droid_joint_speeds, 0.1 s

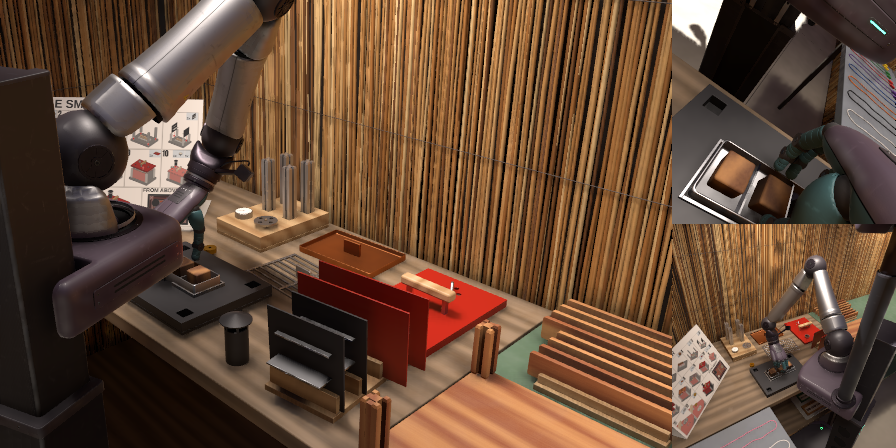R joints 32 53 41 116 -19 57 -138, 316 41 70, 0 0 -100, -93 36 0, 43, tips 15 18 125, 24 76 126, 6 76 125, -10 40 62, -22 39 56. Torso joints 785. Base. Camera -674 -709 654, 84 38 -39, 41 -91 2

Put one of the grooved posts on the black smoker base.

[0.03, -0.04, 0.03, 0.00, 0.02, 0.04, -0.01, 0.55, 0.000, 0.000, 0.000, 0.000, 0.000, 0.000, 0.000, 0.000, 0.000, 0.000, 0.000, 0.000, 0.000, 0.000, 0.000, -0.001, 0.000, 0.000, 0.00]
